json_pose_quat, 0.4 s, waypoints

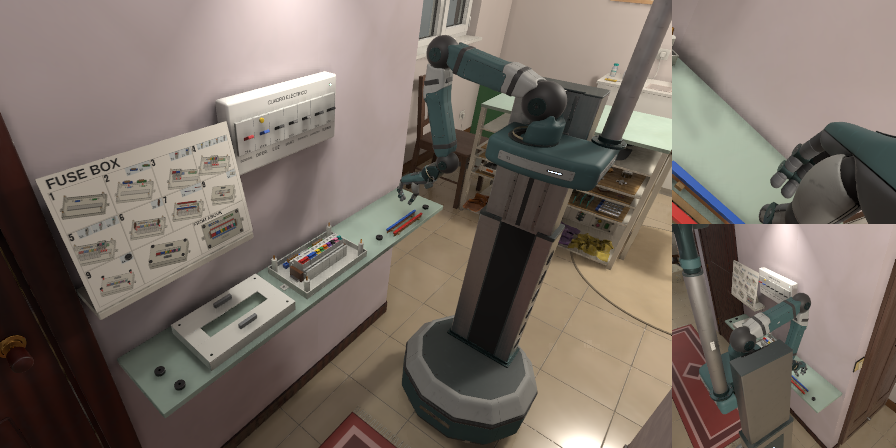R 76 -381 107, 0 -9 -100, 0 -100 9, 18, tips 15 31 125, 21 63 125, 4 63 125. Base. Camera 1327 339 936, -63 -54 -56, -66 75 3
{"arm": {"position": [0.076, -0.381, 0.107], "rotation": [0.046, 0.999, 0.002, 0.000], "gripper": 0.018, "thumb": [0.015, 0.031, 0.125], "index": [0.021, 0.063, 0.125], "middle": [0.004, 0.063, 0.125]}, "base": [0.000, 0.000, 0.000]}

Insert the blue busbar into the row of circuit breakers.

{"arm": {"position": [0.075, -0.381, 0.107], "rotation": [0.045, 0.999, 0.003, 0.000], "thumb": [0.015, 0.029, 0.124], "index": [0.021, 0.064, 0.126]}, "base": [-0.009, 0.000, 0.000]}
